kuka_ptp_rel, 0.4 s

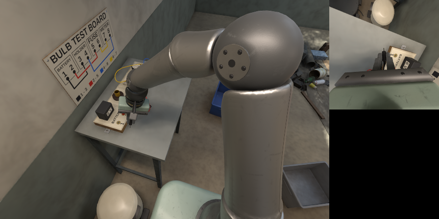R joints -31 27 25 112 6 38 24, 295 417 929, -16 23 -96, -39 88 27, 11. Torso joints 503. Camera 1 172 1505, 55 18 -81, 31 -95 0

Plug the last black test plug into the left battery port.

PTP_REL {A1 -5.38, A2 -1.85, A3 -2.16, A4 2.90, A5 -7.83, A6 -12.02, A7 -1.13}
GRIP(0.0)
